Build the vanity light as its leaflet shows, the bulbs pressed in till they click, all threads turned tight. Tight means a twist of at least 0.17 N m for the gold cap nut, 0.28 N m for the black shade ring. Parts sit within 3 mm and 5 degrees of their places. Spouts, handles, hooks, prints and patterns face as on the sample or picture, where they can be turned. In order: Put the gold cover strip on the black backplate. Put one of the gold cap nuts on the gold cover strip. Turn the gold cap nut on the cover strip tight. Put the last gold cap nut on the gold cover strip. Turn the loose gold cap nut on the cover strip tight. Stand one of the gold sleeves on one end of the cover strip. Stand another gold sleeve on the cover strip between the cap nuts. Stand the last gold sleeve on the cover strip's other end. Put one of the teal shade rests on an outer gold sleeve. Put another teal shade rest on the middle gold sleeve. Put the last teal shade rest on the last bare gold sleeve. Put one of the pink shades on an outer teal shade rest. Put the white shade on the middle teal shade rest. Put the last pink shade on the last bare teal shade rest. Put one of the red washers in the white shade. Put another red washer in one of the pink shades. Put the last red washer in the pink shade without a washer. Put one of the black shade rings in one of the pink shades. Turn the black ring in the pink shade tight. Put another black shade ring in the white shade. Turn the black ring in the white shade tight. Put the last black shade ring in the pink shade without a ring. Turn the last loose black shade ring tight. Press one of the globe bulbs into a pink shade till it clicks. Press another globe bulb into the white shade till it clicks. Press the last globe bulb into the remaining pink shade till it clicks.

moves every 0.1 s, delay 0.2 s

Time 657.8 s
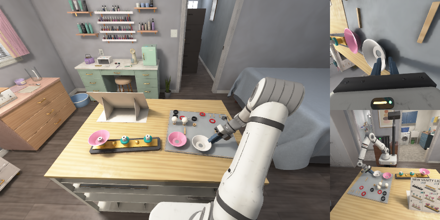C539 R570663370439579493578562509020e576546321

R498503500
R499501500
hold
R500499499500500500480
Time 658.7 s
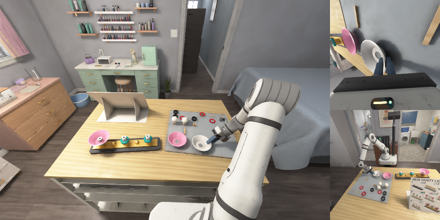C539 R568665370439579493578562509006e575547323

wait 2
R500489500
R499478500
R493472500
R485472500
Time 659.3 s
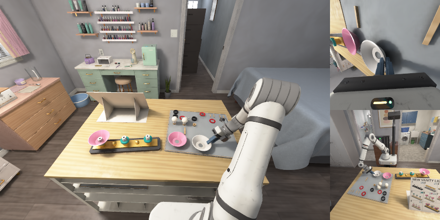C539 R568664370439579493578562508004e575547322

R473471502
R463471503500501500500
R455474502
R451479503
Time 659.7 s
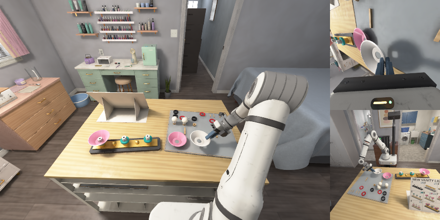C539 R562652370439579493579561508004e568539316

R449485503
R447490503
R447493503500501501500
R447495503
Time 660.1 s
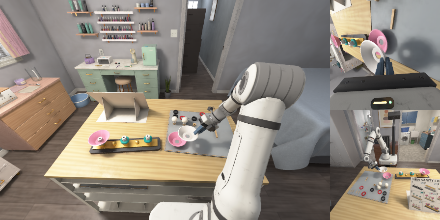C539 R542643371439579494579561508004e556532311

R447496503500501500500
R446496503
R446496503
R447496503
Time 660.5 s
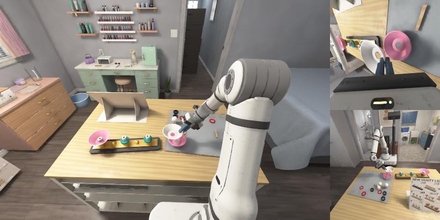C539 R516641372439579494579561507004e543530309

R447496504500501501500
R447496504
R447496504
R446496504500500500500
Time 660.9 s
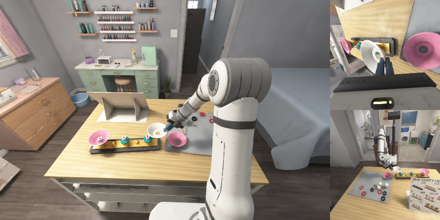C539 R493639373439579494579561506004e534530309

R446496504
R446496503500501500500
R447496503500501501500
R448496504
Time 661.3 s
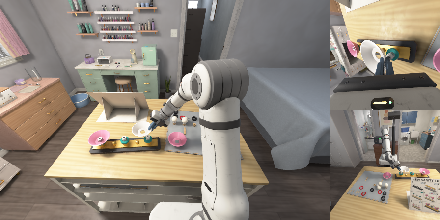C539 R473638374439579494579561506004e526531310

R455497504
R464497503
R477498501500501500500
R488499501
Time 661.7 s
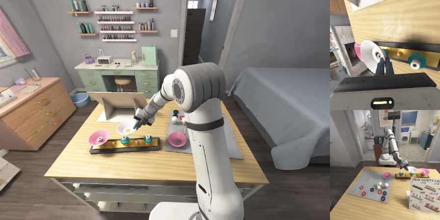C539 R451636375439579494579561505004e517533311

R495499501
R499499501500500501500
hold
hold
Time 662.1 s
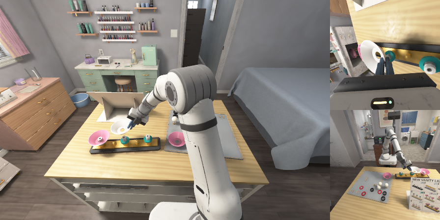C539 R444636376439579495579561504004e514535312

R504504489
R507510480
R507515481
R505520488
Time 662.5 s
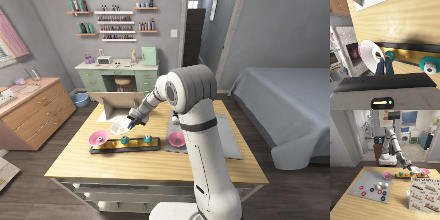C539 R445636374439579494579562504004e514534311

R502523494
R501522497
R501516499
R500511500
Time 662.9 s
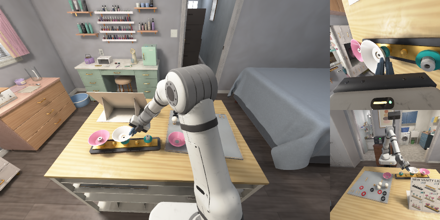C539 R447644369438579495579562504004e513535312

hold
R500501500
hold
hold
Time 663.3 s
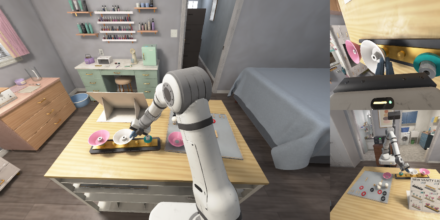C539 R447649369438578495578562504004e512537315

R500500500500500499516
hold
hold
R500500500
R504495500
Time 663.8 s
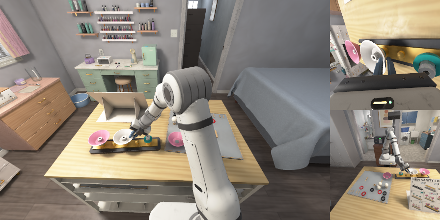C539 R447650369439579495579562504020e512537315

R511486501
R522479502
R533477502
R543482503
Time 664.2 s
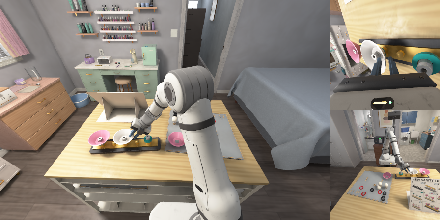C539 R450646369439579495579561504020e516534312

R550490504
R555497504500501500500
R556499504
R556500503
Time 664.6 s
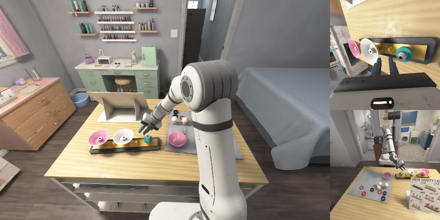C539 R469640371439579495579562504020e526530309

R555500504500500500500
R555501504500501500500
R555503504
R555507504
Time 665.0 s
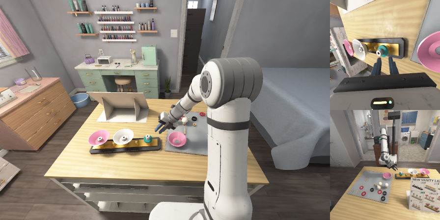C539 R490640372438579496579562503020e534529309

R554513505
R552520504500501500500
R549525504
R544527503501501499500
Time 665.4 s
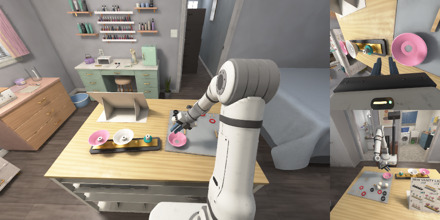C539 R516644375438578497578562503020e546532313

R537526503
R526520502
R515511501
R507505500
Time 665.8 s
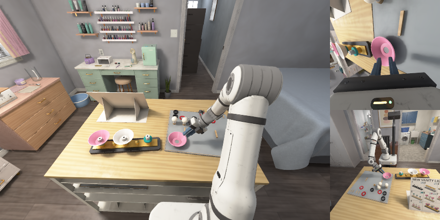C539 R534655376438579498579562502020e555538320

hold
hold
hold
hold
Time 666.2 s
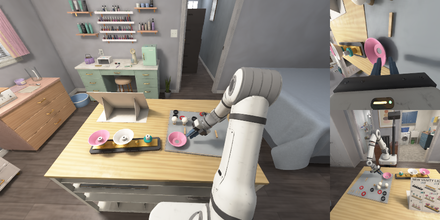C539 R537657376439579498579561502020e557539321

R494507500
R488515501
R485518501
R487515500
R491511499
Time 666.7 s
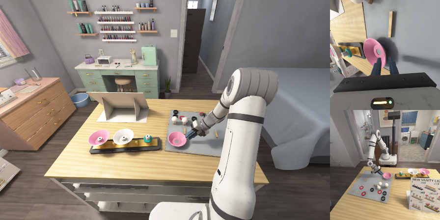C539 R534660376439579498579561502020e556540323

R495507500
R498503500
hold
hold
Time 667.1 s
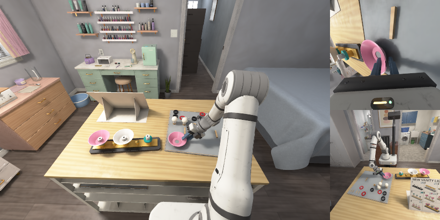C539 R530665376439579498579561502020e554543326

R500499500500500500480
hold
hold
hold
hold
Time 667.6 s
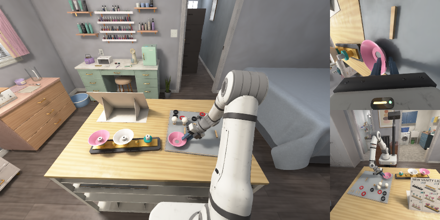C539 R530665376439579498579561502019e554543326

hold
hold
hold
R500490500
R500480500
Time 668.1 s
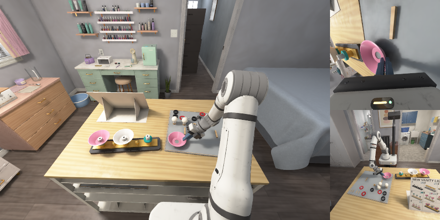C539 R530665376439579498579561502002e554542326

R496476500
R490477500
R477477501
R465476501499501500500
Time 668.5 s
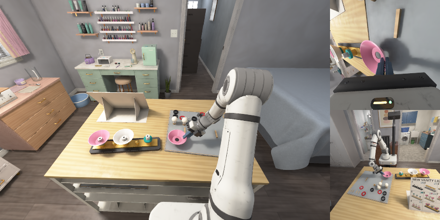C539 R529657377439579498579561502002e552538321

R457478501
R454479502500501500500
R453480502500501500500
R452481502
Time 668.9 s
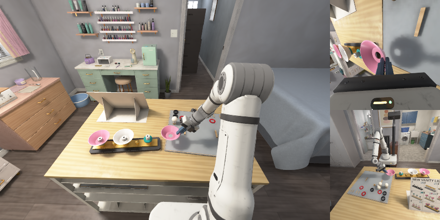C539 R514648377439579498579561501002e543533315

R452482502499502500500
R453482502
R459484501
R468488501
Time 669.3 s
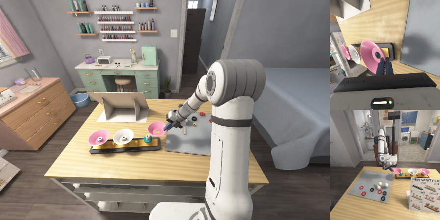C539 R496641377440580499580560499002e536530311

R481493501
R490496501
R496498500500501500500
R499499500
